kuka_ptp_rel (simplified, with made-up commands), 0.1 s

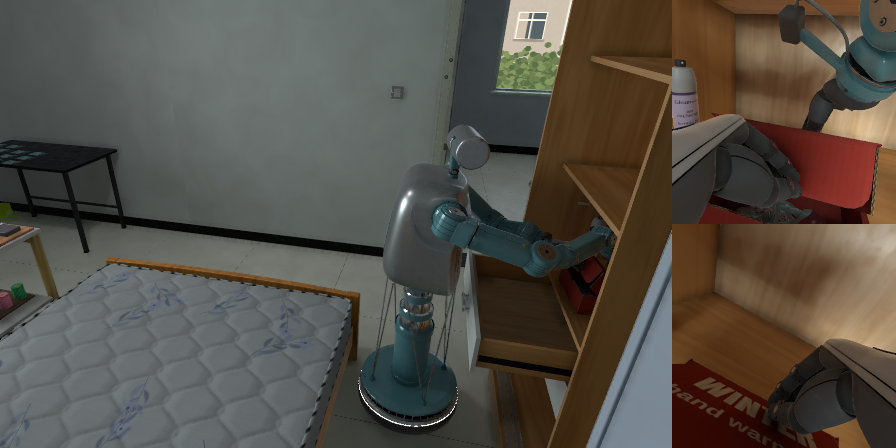R joints 81 10 -63 56 51 -61 48, 691 -27 277, -3 32 -95, 100 2 -2, 0, tips 15 45 123, 21 55 125, 4 50 126. L joints 53 12 -64 106 -11 -82 118, 572 -28 288, 53 -55 -64, -79 -59 -15, 0, tips 15 -43 125, 21 -54 125, 4 -49 125. Torso joints 284. Base. Camera -21 -1565 1118, -19 88 -44, 98 22 1

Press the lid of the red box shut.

R: PTP_REL {A1 -0.52, A2 0.68, A3 -0.01, A4 1.53, A5 -0.65, A6 0.34, A7 0.90}
L: PTP_REL {A1 -0.17, A2 0.00, A3 -0.07, A4 -0.21, A5 -0.19, A6 0.26, A7 0.11}
